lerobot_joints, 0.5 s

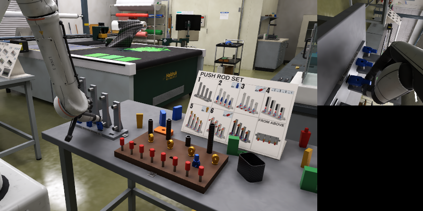R joints -15 29 135 -14 -60 -44, 618 220 55, 85 -2 -52, 4 100 2, 2, tips 22 48 176, 23 79 178, 9 64 89, -15 61 79, -31 59 72. Torso joints 575. Base. Camera -53 -539 462, 79 51 -33, 55 -83 2
{"j1.pos": -14.6, "j2.pos": 28.7, "j3.pos": 135.0, "j4.pos": -13.7, "j5.pos": -60.2, "j6.pos": -43.9, "grip.pos": 2, "thumb_x.pos": 21.6, "thumb_y.pos": 48.3, "thumb_z.pos": 176.0, "index_x.pos": 22.8, "index_y.pos": 79.4, "index_z.pos": 178.2, "middle_x.pos": 9.2, "middle_y.pos": 64.1, "middle_z.pos": 88.8, "ring_x.pos": -14.8, "ring_y.pos": 61.0, "ring_z.pos": 79.4, "little_x.pos": -31.3, "little_y.pos": 59.1, "little_z.pos": 71.8, "t1.pos": 574.5, "forward.pos": 0.0, "left.pos": 0.0, "turn_left.pos": 0.0}

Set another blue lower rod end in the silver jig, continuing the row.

{"j1.pos": -14.5, "j2.pos": 29.2, "j3.pos": 135.4, "j4.pos": -13.3, "j5.pos": -61.0, "j6.pos": -44.9, "grip.pos": 0, "thumb_x.pos": 23.9, "thumb_y.pos": 61.3, "thumb_z.pos": 172.1, "index_x.pos": 24.9, "index_y.pos": 66.4, "index_z.pos": 173.8, "middle_x.pos": 9.1, "middle_y.pos": 64.1, "middle_z.pos": 88.7, "ring_x.pos": -14.3, "ring_y.pos": 60.8, "ring_z.pos": 78.9, "little_x.pos": -30.2, "little_y.pos": 59.0, "little_z.pos": 72.5, "t1.pos": 574.5, "forward.pos": -0.1, "left.pos": -0.2, "turn_left.pos": 0.0}
